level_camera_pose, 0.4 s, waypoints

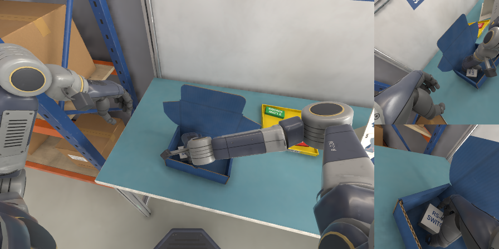R 4 613 336, 0 100 0, -20 0 98, 44, tips 15 6 124, 15 87 126, 6 43 74, -10 40 65, -22 39 58. L -197 366 323, 0 100 0, -57 0 -82, 36, tips 15 -21 124, 21 -73 125, 4 -72 125, -13 -73 121, -27 -74 109. Base. Head 0 52. Camera 1536, 0 79 62, 100 0 0
R501653334500600500480500598044t500500500i500500500m500500500r500500500l500500500 L451592331500600500443500418036t500500500i500500500m500500500r500500500l500500500 B500500500 E500500

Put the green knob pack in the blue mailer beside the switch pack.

R501650334500600500480500598044r500500501l500500502 L451592331500600500443500418037
